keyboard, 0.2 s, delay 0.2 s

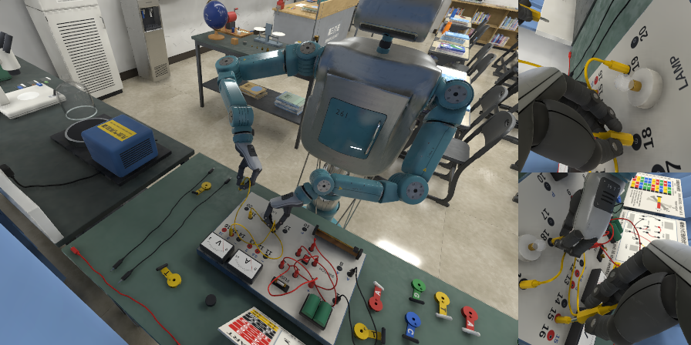R -6 605 583, -33 89 -31, 69 0 -72, 4, tips 13 35 125, 24 54 127, 7 54 125. L 115 721 509, -13 91 -38, 99 9 -11, 3, tips 14 -39 124, 24 -58 125, 6 -56 125. Base. Camera 793, 6 68 73, 100 -8 0

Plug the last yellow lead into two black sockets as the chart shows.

R> x4 L> d1 f3 s1 x3
